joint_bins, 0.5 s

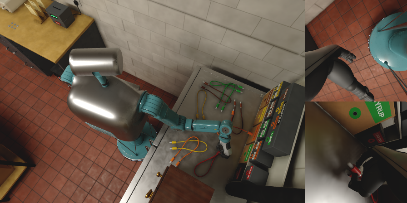R joints 8 24 77 91 -44 -101 32, 5 -688 1072, -26 23 -94, -67 -74 0, 2, tips 17 35 105, 20 58 107, 6 45 63. L joints 5 6 -33 26 17 -40 25, 93 230 658, -75 -4 -66, -65 -16 75, 96, tips 15 12 123, 21 -106 124, 4 -106 125. Torso joints 525. Base. Camera -269 -405 2282, 34 19 -92, 38 -92 -5

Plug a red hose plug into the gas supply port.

128 127 129 124 129 132 131 0 126 119 131 128 137 133 128 128 128 127 129 128 131 127 126 130 255 128 128 128 128 128 128 128 128 128 128 128 128 128
